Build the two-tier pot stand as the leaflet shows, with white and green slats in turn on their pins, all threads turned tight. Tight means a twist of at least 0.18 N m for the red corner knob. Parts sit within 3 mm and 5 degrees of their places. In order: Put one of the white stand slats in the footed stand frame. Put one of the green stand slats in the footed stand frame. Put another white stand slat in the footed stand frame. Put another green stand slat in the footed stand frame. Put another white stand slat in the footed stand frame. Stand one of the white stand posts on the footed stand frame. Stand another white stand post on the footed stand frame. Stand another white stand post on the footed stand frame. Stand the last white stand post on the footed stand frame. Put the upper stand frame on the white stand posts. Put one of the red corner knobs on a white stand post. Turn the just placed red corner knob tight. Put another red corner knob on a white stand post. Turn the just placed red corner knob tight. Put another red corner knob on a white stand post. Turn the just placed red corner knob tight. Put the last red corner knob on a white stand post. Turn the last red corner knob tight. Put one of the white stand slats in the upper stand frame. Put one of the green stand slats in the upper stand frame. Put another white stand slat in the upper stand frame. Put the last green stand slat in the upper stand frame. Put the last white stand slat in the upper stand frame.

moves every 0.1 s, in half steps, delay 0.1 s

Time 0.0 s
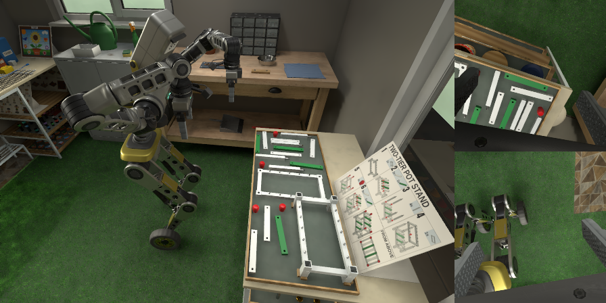C541 R464619419500600500499500400110e403583386 L504630498500600500501500600110e477587564

hold
R500496500 L500496500
R500484500e500484500 L500484500e500484500
R500468500e500466500 L500468500e500466500
R500454500e500456500 L500454500e500456500
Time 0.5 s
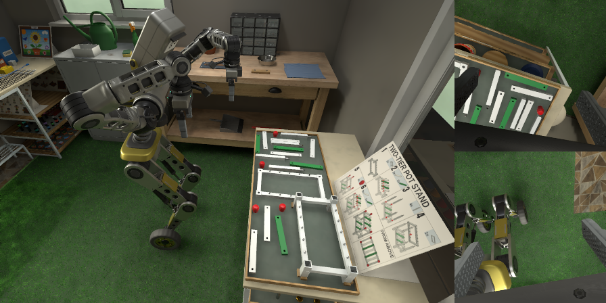C541 R464617419500600500499500400110e403582386 L504627498500600500501500600110e477586564

R500446500e500454504 L500446500e498454498
R500452500e500456502 L500450500e498456498
R500460500e500460500 L500460500e500460500
R500462500e500460500 L500462500e500460500
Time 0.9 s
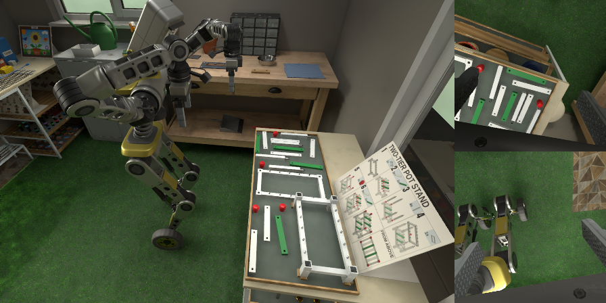C541 R464606419500600500499500400110e403572387 L504616498500600500501500600110e476576564

R500460500e500460500 L500460500e500460500
R500460500e500460500 L500460500e500460500
R500462500e500460498 L500462500e502462500
R500470500e500462496 L500470500e502462502
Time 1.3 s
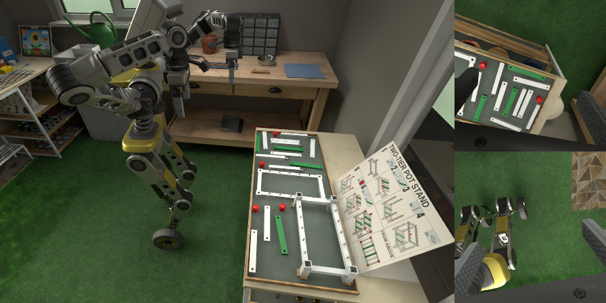C541 R464597419500600500499500400110e403563387 L504608498500600500501500600110e476567564

R500484500e500476496 L500484500e502474504
hold
hold
hold
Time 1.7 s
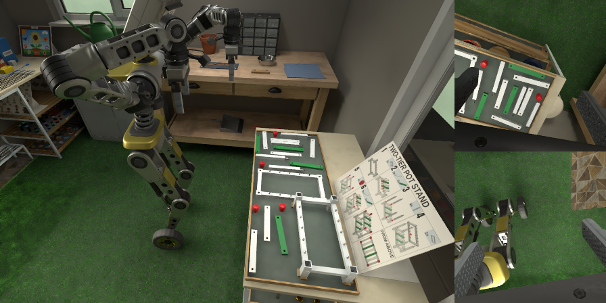C541 R464595419500600500499500400110e403558386 L504605498500600500501500600110e477562564

hold
hold
B500500497
B500500489
B500500478
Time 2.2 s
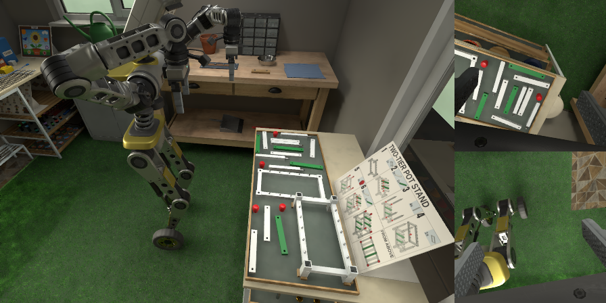C541 R464594419500600500499500400110e402558386 L504605498500600500501500600110e477562564

B500500467
R498500498 L500500498 B500500457
B500500449
B500500441
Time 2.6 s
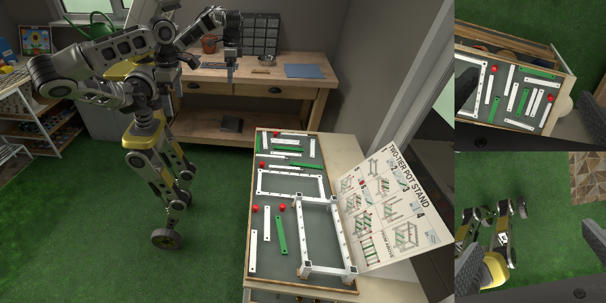C541 R456594413500600500490500401110e392558386 L503605489500600500510500599110e483562557

B500500434
L500500498 B500500429
B500500425
B500500422
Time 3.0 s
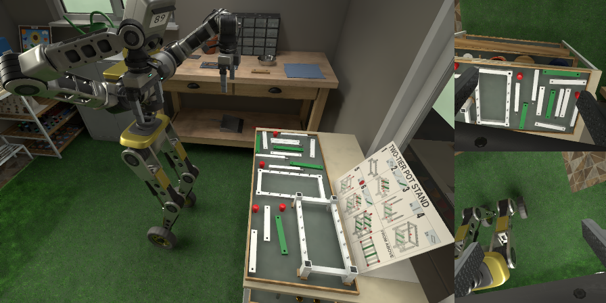C541 R439594405500600500471500404110e370558391 L499605469500600500529500596110e492562540

B500500420
R498498500 B500500420
B500500422
R500500500 B500500425
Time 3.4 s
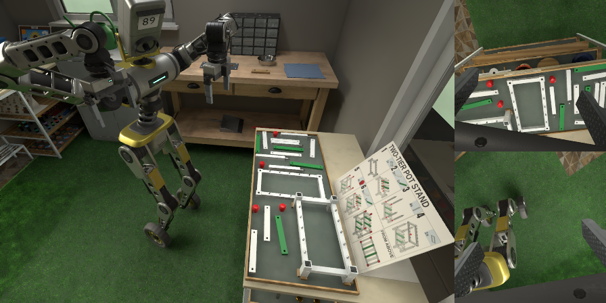C541 R415594399500600500449500414110e345558401 L489605447500600500551500586110e499562517

B500500429
B500500435
B500500442
B500500450
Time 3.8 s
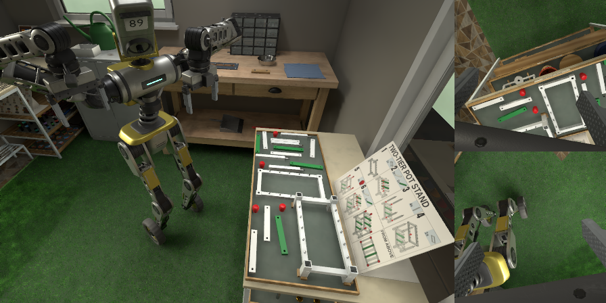C541 R393594399500600500432500427110e326558416 L476605430500600500568500573110e501562496

B500500459
L500500502 B500500468
R502500500 B500500478
L502498502 B500500489
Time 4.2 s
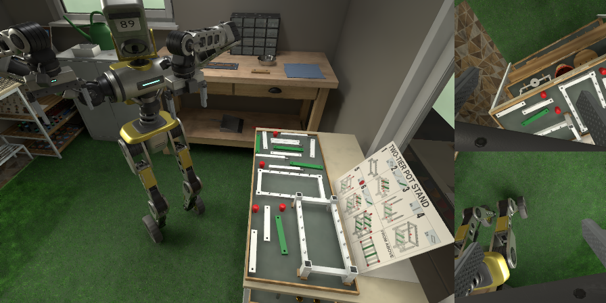C541 R380594401500600500423500436110e316558427 L466605421500600500577500563110e500562484

B503500497
R502500500 B511500500
B523500500
B534500499
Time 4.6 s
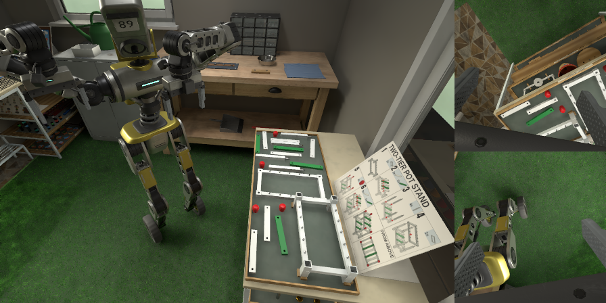C541 R379594400500600500422500438110e316558427 L466604419500600500579500562110e501562481

B544500498
R502500498 L502502498 B552500497
B558500497
B563500497
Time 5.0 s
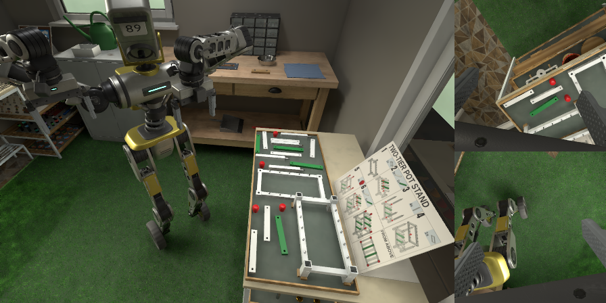C541 R390594386500600500421500438110e326558413 L477604404500600500579500561110e512562466

B566500497
B566499496
B565499497
B562500497
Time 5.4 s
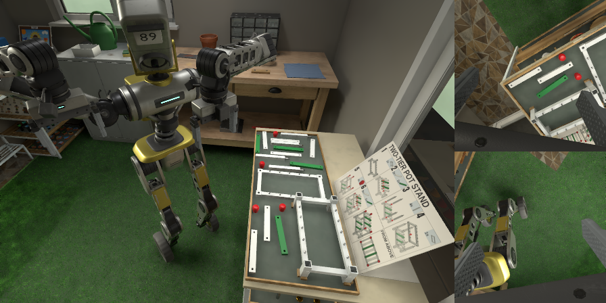C541 R407594364500600500421500439110e343558392 L494605381500600500579500561110e529562443

B556500497
B549500497
B541500498
B531500499
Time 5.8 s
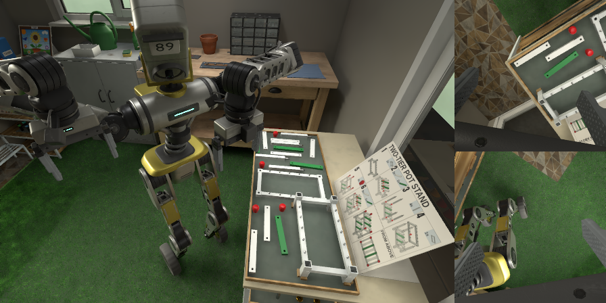C541 R421594344500600500420500440110e357558373 L508605361500600500580500560110e544562422

B520500499
B509500500
hold
hold
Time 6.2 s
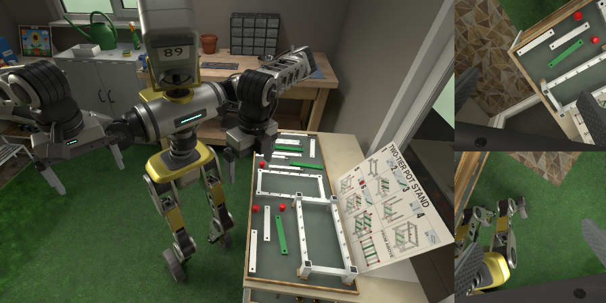C541 R427594336500600500420500440110e363558365 L514605353500600500580500560110e550562414

hold
hold
L506524502498504498500
L510552503496510498500
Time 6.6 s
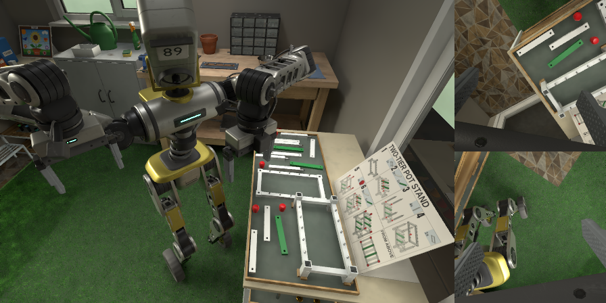C541 R426594337500600500420500440110e363558366 L513605353500600500580500560110e549562414

L514586505494518496500
L516610505492524495460e537540508
L516622505490528493460e539546510
L516624503486532493460e537550508
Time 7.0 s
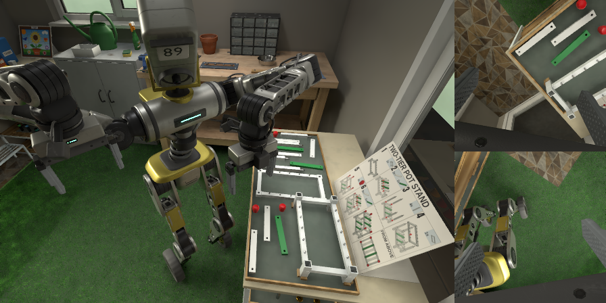C541 R427594337500600500420500440110e363558366 L516622354503600495587500549108e556569416

L516624503484536495460e535552510
L516624503484538495460
L514624503484538497461
L512624501484536497500
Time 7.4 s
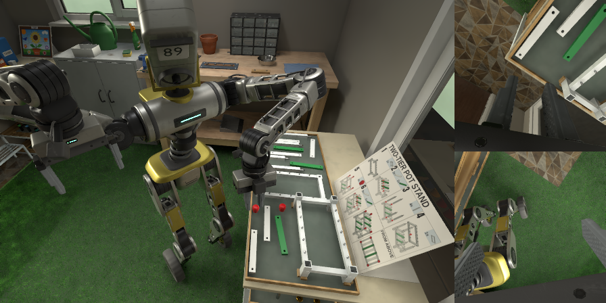C541 R426594337500600500420500440110e363558365 L520649355505598483597500525028e564580417

L512624501484534499500e520566507
L512624501484532499500
L512622501486528499500
L510616501490522501500
